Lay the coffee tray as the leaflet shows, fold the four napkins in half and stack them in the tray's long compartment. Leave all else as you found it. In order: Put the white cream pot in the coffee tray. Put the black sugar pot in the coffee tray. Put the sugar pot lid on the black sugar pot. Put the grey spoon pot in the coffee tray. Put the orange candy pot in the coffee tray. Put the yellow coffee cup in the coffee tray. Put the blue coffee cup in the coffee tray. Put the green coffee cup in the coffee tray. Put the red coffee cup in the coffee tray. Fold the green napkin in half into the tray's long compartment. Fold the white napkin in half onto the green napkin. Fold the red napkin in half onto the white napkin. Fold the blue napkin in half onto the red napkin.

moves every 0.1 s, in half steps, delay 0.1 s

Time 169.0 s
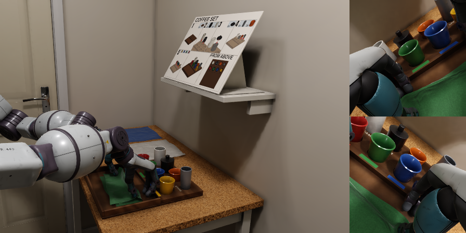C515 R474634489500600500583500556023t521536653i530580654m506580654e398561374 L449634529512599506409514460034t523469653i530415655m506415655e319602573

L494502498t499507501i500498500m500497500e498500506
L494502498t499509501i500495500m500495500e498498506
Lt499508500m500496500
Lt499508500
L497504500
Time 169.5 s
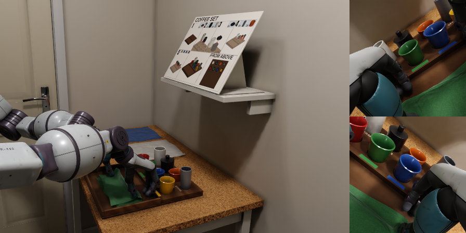C515 R474634489500600500583500556023t521536653i530580654m506580654e398561374 L448633529512599506409514460048t522478653i530409655m506409655e318602574

hold
Lt499502500
L500504500
L500502500t499501501
R500494500 L500498500t499500501
R500488500 L500492500
R502478501 L500482500t500499500
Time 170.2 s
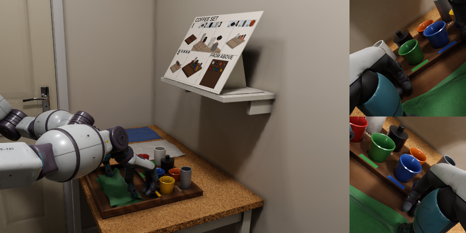C515 R474633489500600500583500556023t521536653i530580654m506580654e398561374 L447633528512599506409513460050t521479654i530409655m506409655e318602574

R500474500 L500472500t500497500
R497466500 L499466502
R493464499t500498500i500502500m500502500 L497464503499500502500t500500499i500498500m500498500
R487460500502502501500t500494500i500506500m500506500e507474488 L493460505496502505500t500504500i500494500m500494500
R480458502t500491500i500509500m500509500 L491456505497502507500t500506500i500493500m500493500
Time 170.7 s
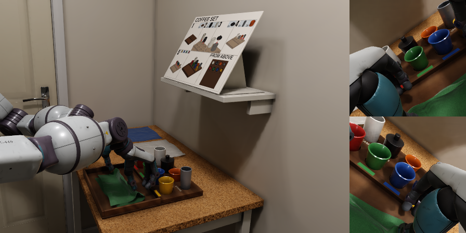C515 R473624489500600500583500556028t521534653i530582654m506582654e399557372 L447625529511599505409512460051t521478653i530407655m506406655e320600575

R477456502500502500500t500489500i500511500m500511500 L488458508495502509500e515484517
R476456504500502500500t500489500i500511500m500511500 L487456507495502509500
R477462502t500490500i500509500m500509500 L487462510495502509500
R480468502499502502500 L489466507495502509500
R484472500500502500500 L493472505498502509500
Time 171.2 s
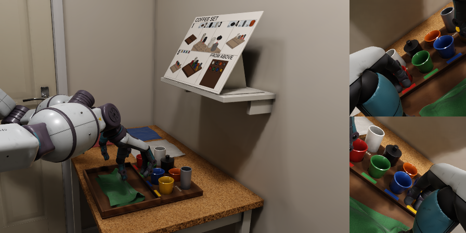C515 R467614489500600500584500554058t521519653i530597654m506597654e400552369 L443615531504600501408504461060t521482654i530402655m506401655e323597578

R487476500500502500500 L495476503498502506500
R489482501 L493484502498502506500
R492486501 L495488503
L499490502
hold
